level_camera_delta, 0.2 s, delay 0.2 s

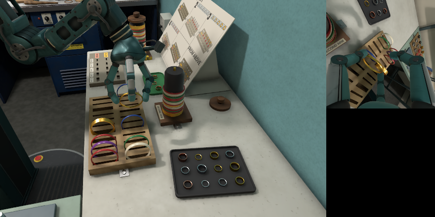R -81 381 503, 8 76 -65, -77 -36 -52, 65, tips 0 -44 153, 29 17 151, -38 22 152. Base. Camera 1325, 1 64 77, 100 -1 0

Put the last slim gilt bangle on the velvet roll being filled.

R517455501547513498485t500508499i500500500m509494498
